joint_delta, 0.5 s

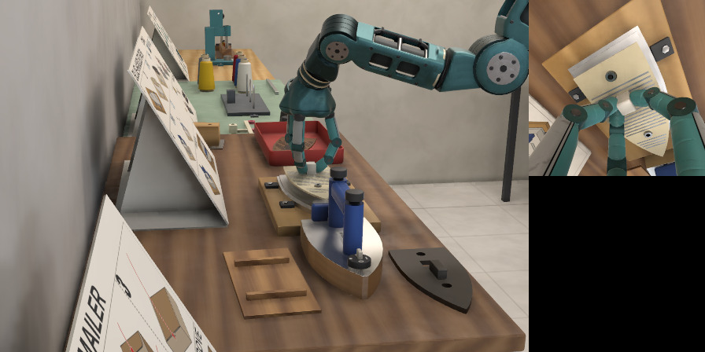R joints -2 18 88 -29 -78 -130, 538 -28 67, 4 4 -100, -67 74 0, 8, tips 0 -6 153, 22 13 151, -5 3 153. Torso joints 786. Base. Camera 491 1304 452, 9 -95 -29, -100 -9 0

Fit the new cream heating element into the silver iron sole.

R500495475497525514508t500524484i475485485m529483475 B500500500
